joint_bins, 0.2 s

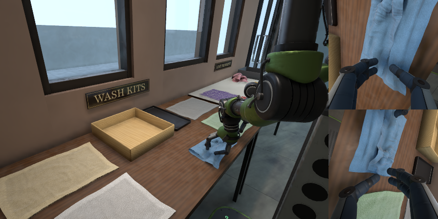R joints -18 -34 102 6 -72 -11, 253 -129 66, 49 34 -80, 75 30 59, 16, tips 0 -16 143, 12 17 145, -12 17 145. L joints -52 -22 92 12 -75 55, 248 55 40, 47 2 -88, -88 -12 -47, 25, tips 0 22 145, 12 -20 147, -12 -20 147. Torso joints 842. Base. Camera -16 749 546, 58 -71 -41, -76 -64 4

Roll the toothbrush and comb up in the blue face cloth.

130 130 128 140 118 146 54 128 123 130 128 132 129 128 131 129 135 125 131 139 131 135 59 128 128 128 128 128 128 128 128 128 128 128 128 128
